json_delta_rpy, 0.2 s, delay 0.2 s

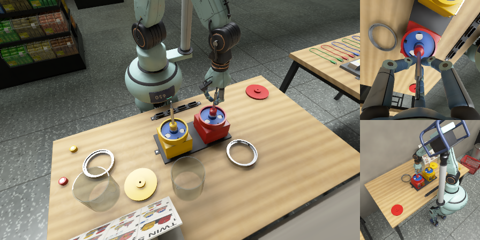R 353 142 224, 0 0 -100, -99 12 0, 13, tips 0 -16 146, 9 6 146, -14 8 146. Base. Camera 793 -185 718, -61 24 -76, 39 92 -3

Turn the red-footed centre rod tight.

{"arm": {"position": {"x": 0.6, "y": 0.1, "z": -0.5}, "rotation": {"roll": 0.0, "pitch": 0.0, "yaw": -23.3}, "grip": 0.00, "thumb": {"thumb_x": 0.0, "thumb_y": 11.7, "thumb_z": -7.5}, "index": {"index_x": -19.2, "index_y": -11.5, "index_z": -12.9}, "middle": {"middle_x": 13.9, "middle_y": -9.5, "middle_z": -10.8}}}
